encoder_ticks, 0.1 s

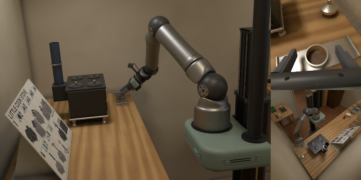R joints 59 50 -22 95 95 57 50, 361 -575 40, 77 -17 -61, -22 -98 0, 86. Torso joints 462. Base. Camera 481 1194 606, -11 -95 -30, -99 13 -5
2718,2619,1798,3124,3127,2696,2617,86,462,0,0,2048

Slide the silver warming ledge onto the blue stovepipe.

2720,2636,1805,3117,3140,2691,2605,86,462,0,0,2048
